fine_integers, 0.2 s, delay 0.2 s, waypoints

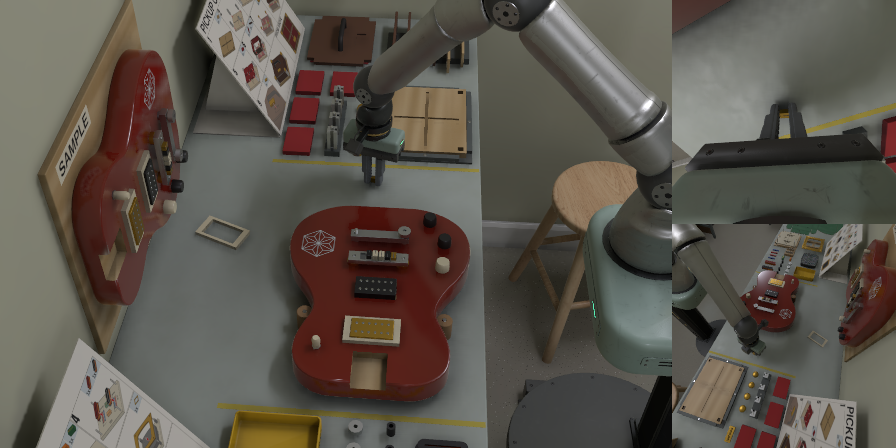R 533 -225 18, 0 0 -100, 96 -28 0, 13. Base. Camera 461 1102 1207, 8 -70 -70, -100 -9 -2
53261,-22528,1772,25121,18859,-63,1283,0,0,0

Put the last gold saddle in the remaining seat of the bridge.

53286,-21630,4472,25300,18722,-11,0,-6,69,0
